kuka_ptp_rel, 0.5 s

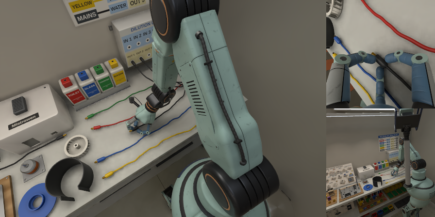R joints 5 39 128 81 39 12, 367 121 8, 5 61 -79, -7 -79 -61, 23, tips 0 -19 133, 18 8 133, -17 8 132. Torso joints 307. Base. Head -32 58. Camera 28 173 695, 45 -28 -85, -53 -85 0

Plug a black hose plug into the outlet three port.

PTP_REL {A1 0.08, A2 0.06, A3 -0.13, A4 -0.16, A5 0.04, A6 0.11}
GRIP(0.6)
SET_thumb({thumb_x 0.0, thumb_y 2.2, thumb_z -2.0})
SET_index({index_x -4.3, index_y -3.4, index_z -3.0})
SET_middle({middle_x 4.2, middle_y -3.1, middle_z -2.9})
